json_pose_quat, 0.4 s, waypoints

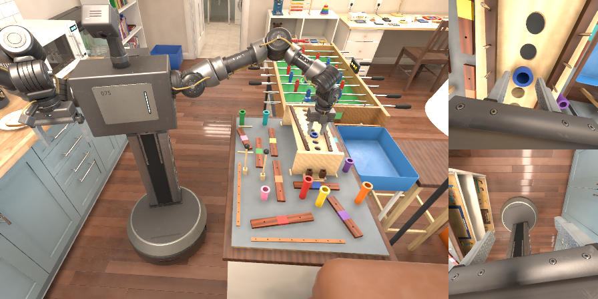R 359 -145 381, 0 0 -100, 0 -100 0, 110. L 198 808 162, 0 0 -100, 23 97 0, 47. Base. Camera 1014 237 866, -73 12 -67, 17 99 0
{"right": {"position": [0.359, -0.145, 0.381], "rotation": [0.000, -1.000, 0.000, -0.001], "gripper": 0.110}, "left": {"position": [0.198, 0.808, 0.162], "rotation": [0.000, -0.115, -0.993, 0.000], "gripper": 0.047}, "base": [0.000, 0.000, 0.000]}

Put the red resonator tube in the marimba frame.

{"right": {"position": [0.358, -0.146, 0.381]}, "left": {"position": [0.231, 0.789, 0.214], "gripper": 0.056}}
